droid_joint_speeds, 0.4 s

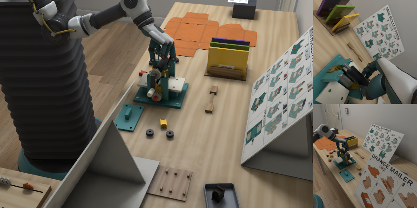R joints 20 7 94 -18 -81 5, 516 -361 130, -9 -33 -94, 97 -26 0, 22, tips 16 28 124, 23 65 125, 6 65 125, -10 42 56, -22 42 51. Torso joints 428. Base. Camera 522 -1340 720, -2 79 -61, 100 1 -1

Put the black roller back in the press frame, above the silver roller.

[-0.06, -0.02, -0.11, -0.03, 0.16, 0.06, 0.92, 0.000, 0.000, 0.000, 0.000, 0.000, 0.000, 0.000, 0.000, 0.000, 0.000, 0.000, 0.000, 0.000, 0.000, 0.000, 0.000, 0.000, 0.000, 0.000]
